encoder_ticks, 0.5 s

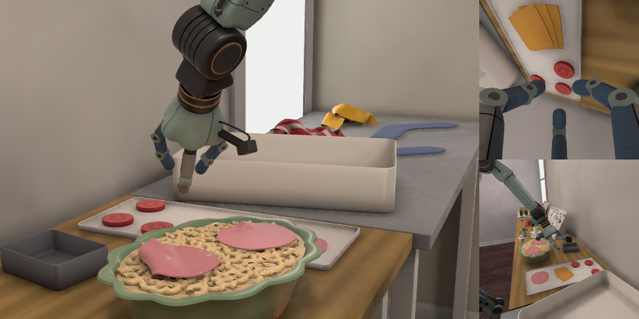R joints -7 34 103 -70 30 10, 581 -44 134, 40 -41 -82, 56 82 -13, 39, tips 0 -27 147, 23 13 146, -24 14 146. Torso joints 282. Base. Camera 67 826 385, 42 -88 -23, -90 -43 0
1972,2440,3224,1253,2387,2161,39,0,-27,147,23,13,146,-24,14,146,282,0,0,2048

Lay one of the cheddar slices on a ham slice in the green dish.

1989,2458,3199,1291,2404,2355,39,0,-27,147,24,14,147,-24,14,146,282,0,0,2048
